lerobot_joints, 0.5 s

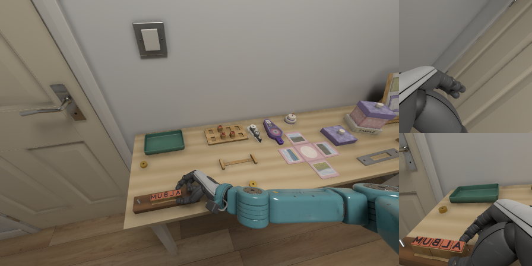R joints 43 44 -78 131 -3 -48 119, 386 2 37, 3 79 -62, 100 -4 0, 13, tips 15 27 124, 16 66 125, 7 44 67. L joints 53 101 18 140 63 -99 155, 376 425 544, 99 -7 -10, -6 -99 10, 96, tips 15 12 123, 21 -106 124, 4 -106 125. Torso joints 265. Base. Head -11 44. Camera 165 -16 503, 70 -14 -70, -20 -98 0
{"right_j1.pos": 43.0, "right_j2.pos": 44.0, "right_j3.pos": -77.8, "right_j4.pos": 131.4, "right_j5.pos": -3.3, "right_j6.pos": -48.5, "right_j7.pos": 118.5, "right_grip.pos": 14, "right_thumb_x.pos": 15.4, "right_thumb_y.pos": 26.8, "right_thumb_z.pos": 124.3, "right_index_x.pos": 15.7, "right_index_y.pos": 66.1, "right_index_z.pos": 125.5, "right_middle_x.pos": 6.9, "right_middle_y.pos": 43.8, "right_middle_z.pos": 66.5, "left_j1.pos": 53.0, "left_j2.pos": 100.9, "left_j3.pos": 17.7, "left_j4.pos": 139.7, "left_j5.pos": 62.8, "left_j6.pos": -98.7, "left_j7.pos": 154.7, "left_grip.pos": 100, "left_thumb_x.pos": 15.1, "left_thumb_y.pos": 11.9, "left_thumb_z.pos": 123.1, "left_index_x.pos": 21.2, "left_index_y.pos": -105.6, "left_index_z.pos": 124.3, "left_middle_x.pos": 4.1, "left_middle_y.pos": -106.2, "left_middle_z.pos": 125.3, "t1.pos": 264.8, "forward.pos": 0.0, "left.pos": 0.0, "turn_left.pos": 0.0, "pan.pos": -11.2, "tilt.pos": 44.5}

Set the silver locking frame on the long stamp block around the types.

{"right_j1.pos": 47.9, "right_j2.pos": 44.6, "right_j3.pos": -77.5, "right_j4.pos": 136.5, "right_j5.pos": 2.1, "right_j6.pos": -53.7, "right_j7.pos": 118.2, "right_grip.pos": 16, "right_thumb_x.pos": 15.6, "right_thumb_y.pos": 26.1, "right_thumb_z.pos": 124.3, "right_index_x.pos": 15.2, "right_index_y.pos": 67.6, "right_index_z.pos": 125.5, "right_middle_x.pos": 6.2, "right_middle_y.pos": 44.1, "right_middle_z.pos": 71.2, "left_j1.pos": 53.0, "left_j2.pos": 100.8, "left_j3.pos": 17.6, "left_j4.pos": 139.8, "left_j5.pos": 62.7, "left_j6.pos": -98.7, "left_j7.pos": 154.7, "left_grip.pos": 100, "left_thumb_x.pos": 15.1, "left_thumb_y.pos": 11.9, "left_thumb_z.pos": 123.1, "left_index_x.pos": 21.2, "left_index_y.pos": -105.6, "left_index_z.pos": 124.3, "left_middle_x.pos": 4.1, "left_middle_y.pos": -106.1, "left_middle_z.pos": 125.3, "t1.pos": 265.2, "forward.pos": 0.0, "left.pos": -0.1, "turn_left.pos": 0.0, "pan.pos": -11.2, "tilt.pos": 44.4}
